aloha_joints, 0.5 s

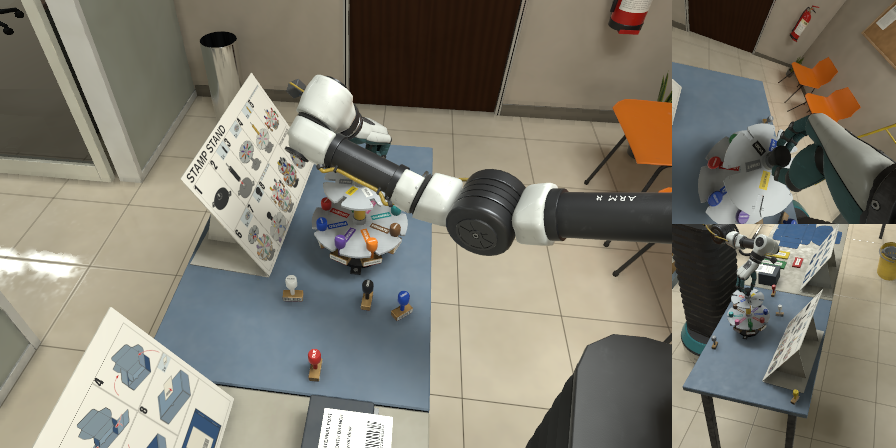R joints 58 10 43 -32 -109 99, 563 -433 257, 2 -1 -100, -43 -90 0, 26, tips 14 26 124, 23 68 125, 6 68 125, -11 43 56, -22 41 51. Torso joints 445. Base. Camera 303 319 888, 27 -65 -71, -93 -37 -1
[1.005, 0.174, 0.756, -0.558, -1.895, 1.721, 0.28, 0.014, 0.026, 0.124, 0.023, 0.068, 0.125, 0.006, 0.068, 0.125, -0.011, 0.043, 0.056, -0.022, 0.041, 0.051, 0.445, 0.000, 0.000, 0.000]

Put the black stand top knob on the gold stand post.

[0.704, 0.250, 1.326, -0.363, -1.690, 0.953, 0.36, 0.014, 0.022, 0.124, 0.023, 0.071, 0.125, 0.006, 0.072, 0.125, -0.011, 0.043, 0.055, -0.021, 0.041, 0.052, 0.445, 0.000, 0.000, 0.000]
